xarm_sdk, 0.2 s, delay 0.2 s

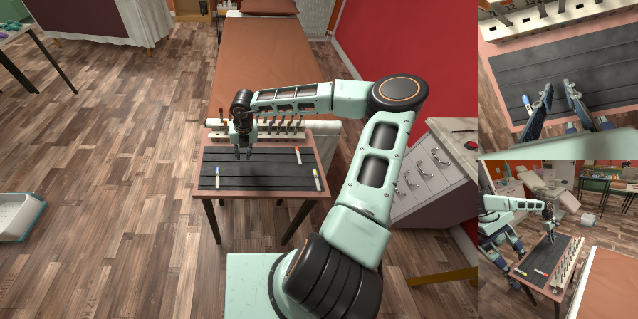R 503 121 74, 12 -1 -99, 4 -100 2, 27. Base. Camera -6 135 713, 61 0 -80, 0 -100 0
arm.set_servo_cartesian([503.5, 120.7, 73.8, 178.9, -6.7, 2.4])
arm.set_gripper_position(166)
base.move(0.0, 0.0, 0.0)

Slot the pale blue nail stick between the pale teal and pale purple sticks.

arm.set_servo_cartesian([467.1, 176.5, 71.1, 179.1, 12.0, 3.0])
base.move(0.1, 0.0, 0.0)
